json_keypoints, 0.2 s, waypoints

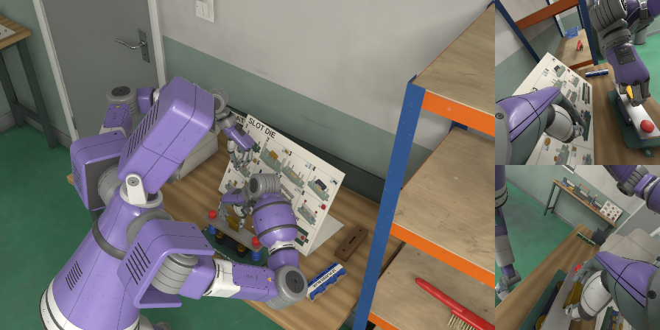R 364 69 139, -1 -1 -100, -35 94 -1, 43, tips 15 17 125, 24 75 126, 6 75 125, -10 43 56. L 465 215 205, -21 -5 -98, -61 79 9, 0, tips 15 -44 123, 24 -52 125, 6 -51 125, -10 -41 60. Base. Camera -188 -937 1398, 38 64 -67, 85 -52 -1
{"right": {"points": [365.1, 70.4, 258.7, 374.4, 39.5, 139.0, 352.6, 98.1, 138.5], "thumb": [15.4, 17.4, 124.6], "index": [23.5, 74.9, 125.6], "middle": [6.2, 75.0, 125.3], "ring": [-10.0, 43.1, 55.7]}, "left": {"points": [490.1, 220.5, 322.1, 458.8, 222.5, 205.8, 471.0, 206.7, 204.0], "thumb": [14.9, -43.9, 122.8], "index": [23.8, -52.3, 125.3], "middle": [5.7, -51.4, 125.0], "ring": [-9.8, -41.1, 59.9]}, "base": [0.0, 0.0, 0.000]}

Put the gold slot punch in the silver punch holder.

{"right": {"points": [365.0, 70.3, 247.9, 371.9, 46.6, 128.1, 355.4, 91.0, 127.7], "thumb": [17.4, 40.1, 120.2], "index": [23.0, 62.2, 123.3], "middle": [6.7, 65.0, 121.9], "ring": [-10.0, 43.2, 55.7]}, "left": {"points": [489.7, 220.4, 322.2, 458.5, 222.4, 206.0, 470.7, 206.6, 204.1], "thumb": [13.9, -44.6, 123.2], "index": [23.3, -50.7, 124.7], "middle": [5.5, -51.2, 125.1], "ring": [-9.9, -41.0, 59.9]}, "base": [-0.1, 0.1, 0.000]}
